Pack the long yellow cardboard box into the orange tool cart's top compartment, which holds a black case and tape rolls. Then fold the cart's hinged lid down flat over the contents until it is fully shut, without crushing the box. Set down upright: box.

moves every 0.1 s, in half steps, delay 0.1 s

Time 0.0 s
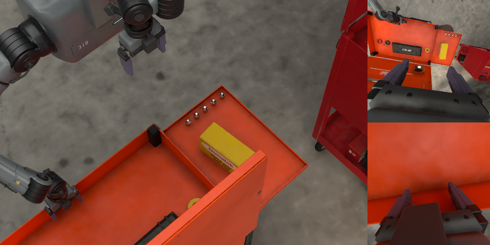C561 R376999443500600500424500435094e313896459 L463821472500600500576500565094e473777548

hold
R500488500 L498512501502504512500
R500468500 L494532500505512530500e537510495
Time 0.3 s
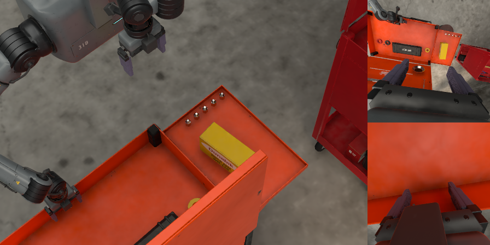C561 R376999443500600500424500435094e312896459 L463822472496600501577502564094e475778548

R500444500 L488554502508516550500e560516495
R500422500 L485568506511518569500e596532494
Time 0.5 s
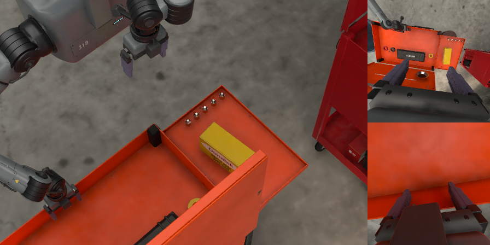C561 R376997443500600500424500435094e311892457 L462828472478598505579515559094e481779547

R494414507 L485570506509516582500e628552495
R485416516 L487566505509508588500e648576496
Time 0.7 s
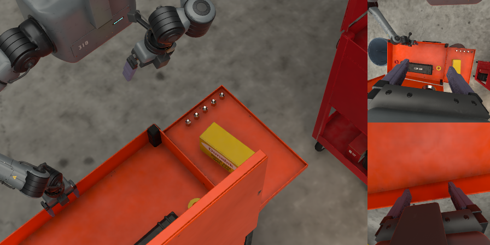C561 R376989443500600500424500435094e310889456 L460834473458590509577530556094e487781547

R467442538 L493560505509496588500e647598500
R451476559 L504554500511484588500e643620513
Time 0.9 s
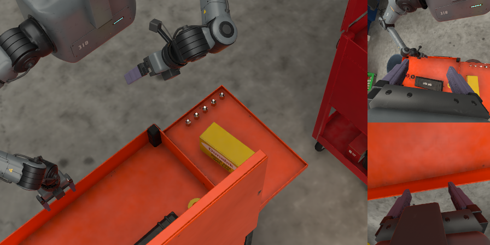C561 R372980447500600499424500435094e307875452 L459842473425565513559557557094e511795546

R443500570 L514550497514470584500e633630531
R443506566 L522546492520458576500e616630553
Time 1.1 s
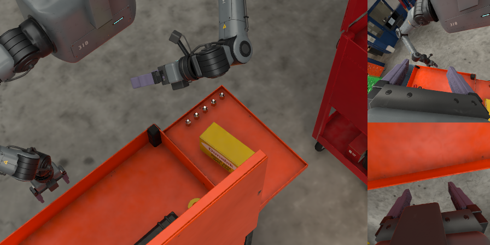C561 R366980454500600500424500435094e306864450 L460848473407537507532568566094e526809549

R454506554 L530544484525448567500e598626572
R467506538 L537542480531440559500e580618588
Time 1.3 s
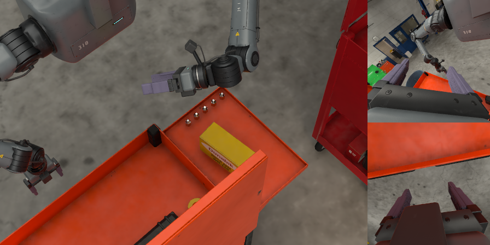C561 R361980459500600500424500435094e306860448 L462852472402517496509568573094e532817552

R481504522 L542542480534436551500e558598592
L544542479539434547500e539580592
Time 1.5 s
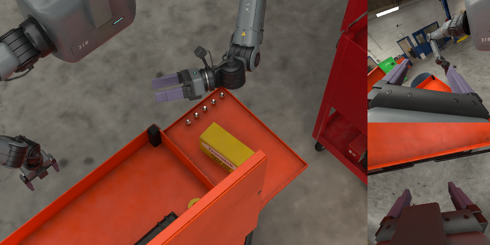C561 R358981463500600500424500435094e308855447 L468858469405494468470553579094e543835566

L545542479543434546500e525564585
L546544481542434544500e515550569
